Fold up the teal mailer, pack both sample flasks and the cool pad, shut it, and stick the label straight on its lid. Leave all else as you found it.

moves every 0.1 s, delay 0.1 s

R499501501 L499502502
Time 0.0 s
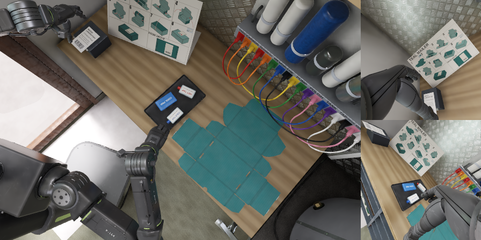C578 R471722279500600500536500593081t513490603i518589604m503590605r489590602l476588586e467709190 L406683370500600500464500407081t513510603i518411604m503410605r489410602l476412586e325644325

R499499501 L499499502
R499492502e498493497 L499493502e503491498
R500483502e498484498 L499484501e503482498
R500474502e499476499 L499475501e503474498
R499468501e499473499 L499469501e503470497
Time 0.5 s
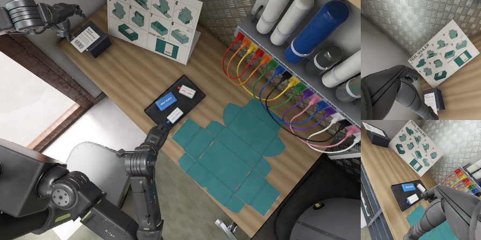C578 R471720279500600500536500593081t513490603i518589604m503590605r489590602l476588586e467708190 L406681370500600500464500407081t513510603i518411604m503410605r489410602l476412586e325643325

R499467501e499472499 L499468502e504470497
R499469501e499472499 L500470502e504470498
R499472502e498472498 L500472502e503470498
R499472502e498472498 L499472501e503470498
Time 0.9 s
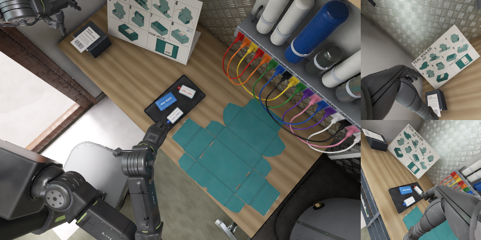C578 R471709279500600500536500593081t513490603i518589604m503590605r489590602l476588586e467696191 L406670370500600500464500407081t513510603i518411604m503410605r489410602l476412586e325632325

R499474502e498474497 L499474501e502471498
R499475501e497475497 L499476501e502472498
R499480501e495476495 L499481502e502472499
Re495483495 Le502479499
